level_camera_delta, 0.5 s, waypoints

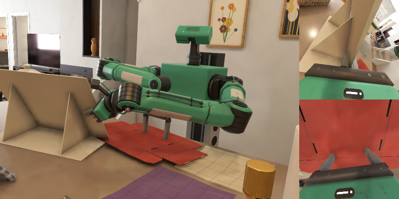R 43 350 1008, -4 100 -4, -78 -1 62, 99. L -206 233 861, -73 41 54, 32 -49 81, 5. Base. Camera 1286, 1 20 98, 100 -6 0

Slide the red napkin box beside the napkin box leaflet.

R502520503502499497501 L496507496500506499495 B500500500
